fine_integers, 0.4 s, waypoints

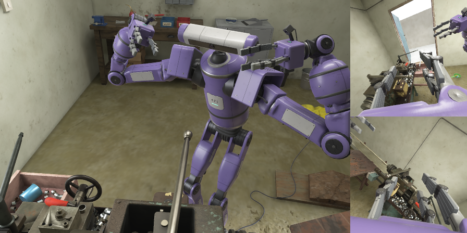R 372 -163 566, 60 78 -16, 77 -51 38, 63. L 277 226 580, 76 -63 -17, -65 -76 -9, 70. Camera 1097 548 894, -67 -52 -53, -62 78 2
37170,-16269,56633,-17217,-13230,-17835,6325,27674,22572,57986,19828,-8202,17323,6983

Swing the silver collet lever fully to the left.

41593,-16896,49668,-19258,-13053,-16805,4522,32575,21089,54977,22500,-5212,15876,6040
